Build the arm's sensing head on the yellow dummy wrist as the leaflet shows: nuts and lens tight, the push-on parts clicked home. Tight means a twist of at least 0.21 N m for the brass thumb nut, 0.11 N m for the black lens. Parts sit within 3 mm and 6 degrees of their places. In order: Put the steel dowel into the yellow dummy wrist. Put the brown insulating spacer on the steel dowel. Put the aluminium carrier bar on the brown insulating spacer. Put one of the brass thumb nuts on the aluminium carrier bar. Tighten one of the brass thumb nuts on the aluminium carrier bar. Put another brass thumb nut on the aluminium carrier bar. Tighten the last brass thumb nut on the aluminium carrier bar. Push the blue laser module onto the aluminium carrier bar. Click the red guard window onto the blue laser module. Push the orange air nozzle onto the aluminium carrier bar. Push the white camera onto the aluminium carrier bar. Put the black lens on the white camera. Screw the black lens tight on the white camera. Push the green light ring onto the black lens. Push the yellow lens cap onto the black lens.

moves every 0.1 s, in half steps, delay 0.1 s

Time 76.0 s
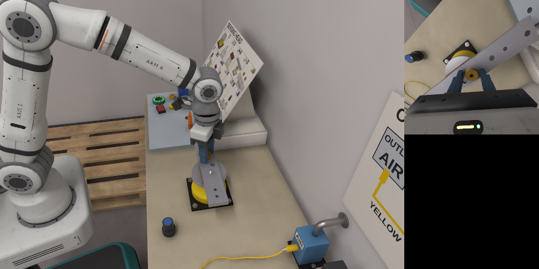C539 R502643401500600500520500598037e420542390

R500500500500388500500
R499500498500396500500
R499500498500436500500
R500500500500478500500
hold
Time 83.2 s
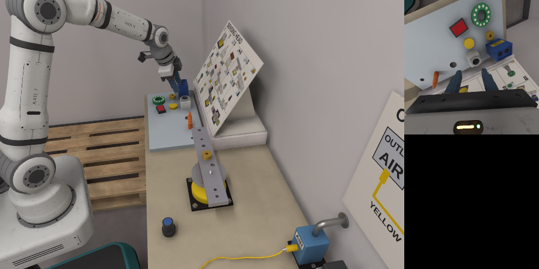C539 R474641501522595524503475597044e409544419

R467560592467438516500
R470564582468446517500
R472564568473456514500
R481552543483472510500
R492536520492486506500
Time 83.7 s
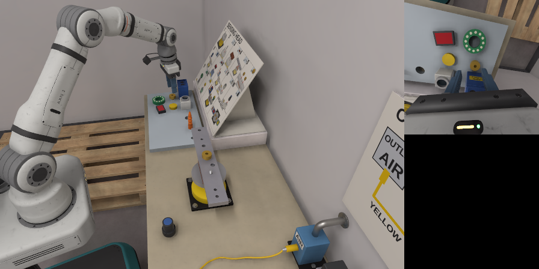C539 R466658523502600502456499590044e419563445

R499518506497494502500
hold
hold
hold
hold
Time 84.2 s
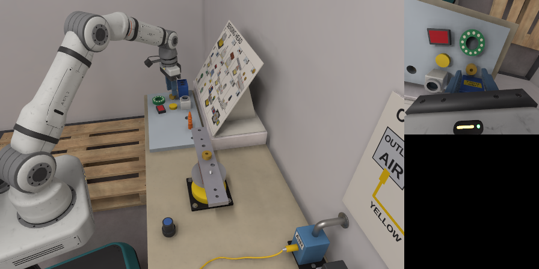C539 R465661524500600500452500588044e421568450

R499508498
R499516498
R500522500
R500524500
R500522500
R500514500500500500460
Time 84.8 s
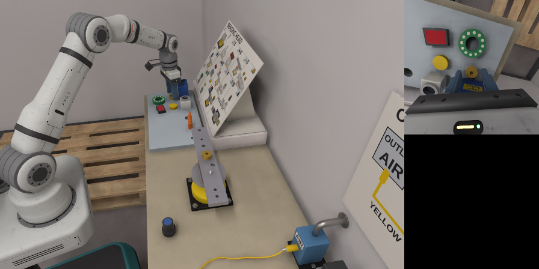C539 R465666524500600500452500588044e421569451

R500508500500500500460
R500504500500500500460
R500502500500500500460
hold
R500500500
